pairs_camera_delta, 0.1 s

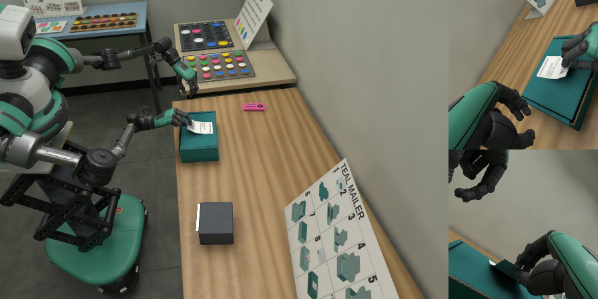R -152 -109 1248, 83 37 42, 56 -61 -56, 0, tips 15 43 124, 24 54 125, 6 54 124, -10 42 56, -22 41 51. L -163 -255 1323, 4 71 70, -87 -32 38, 20, tips 15 -30 123, 23 -65 125, 6 -65 125, -10 -40 65, -21 -39 59. Base. Camera 1706, -3 -71 -70

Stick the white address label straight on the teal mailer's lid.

R: position x=-4 y=+7 z=+6 rotation rx=-0.2 ry=-1.8 rz=+1.8 thumb thumb_x=+1 thumb_y=+11 thumb_z=-4 index index_x=-1 index_y=-6 index_z=-2 middle middle_x=+0 middle_y=-6 middle_z=-3 ring ring_x=+0 ring_y=+0 ring_z=+0 little little_x=+1 little_y=-1 little_z=+1 | L: position x=+0 y=-1 z=+0 rotation rx=+0.1 ry=+0.1 rz=-0.2 grip=+4 thumb thumb_x=+0 thumb_y=+3 thumb_z=+0 index index_x=+0 index_y=-1 index_z=+0 middle middle_x=+0 middle_y=-1 middle_z=+1 ring ring_x=+0 ring_y=+0 ring_z=+1 little little_x=+0 little_y=+0 little_z=+1 | base forward=+0 left=+0 turn_left=+0.0
